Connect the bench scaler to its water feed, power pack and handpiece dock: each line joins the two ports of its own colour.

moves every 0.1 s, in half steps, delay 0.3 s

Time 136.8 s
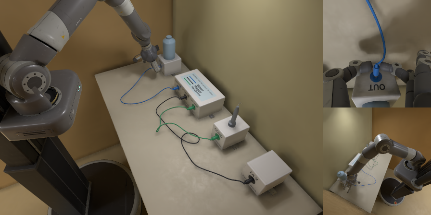C546 R484694521519596518457491590016t500478657i530605672m500517660r470594676e442552450

Ri500512491r500513490
Ri500508494r500513490
Rt500505500i500505495m500495500r500511491
hold
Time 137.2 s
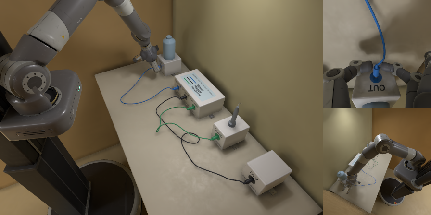C546 R484693521519596518457491590017t500478658i530619661m500519660r470614665e442552450

Rt500505500
Rt500504500m500495500
Rt500498500m500495500
Rm500495500
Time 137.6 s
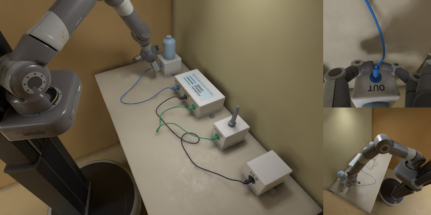C546 R484693521519596518457491590009t500483658i530620661m500515660r470624657e442552450

Rm500494499
Rm500494499
Rm500494499
Rt500505498i500505496m500492495r500499501
Rt500514493i500502499m500480486r500495504
Rt500521488i500498502m500470477r500493506
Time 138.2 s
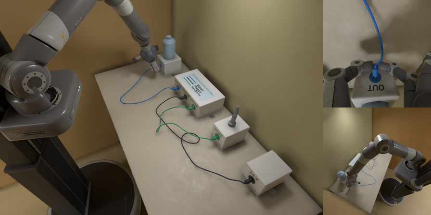C546 R484693521519596518457491590007t500480658i530619662m500511661r470625657e442552450

Rt500521487i500493506m500469475r500492506
Ri500492506r500492506
Rt500520488i500492506m500469476r500492506
R504498502i500494504r500492505
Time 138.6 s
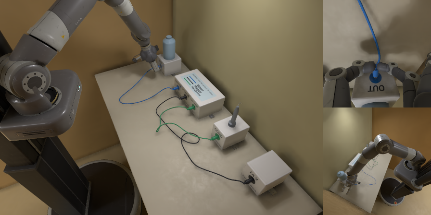C546 R484694521519596518457491590000t500485656i530618663m500508659r470618662e442552450

R506498501r500492505
R511498505m500468475r500492505
R515498506r500492504
R521498510i500503498r500492504
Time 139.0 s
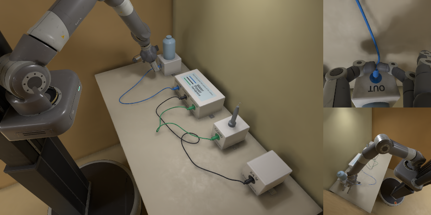C546 R484694521519597518458491590000t500486657i530606672m500509660r470609668e442552450

R525498511r500493504
R530496513
R534496515r500495503
R538496516
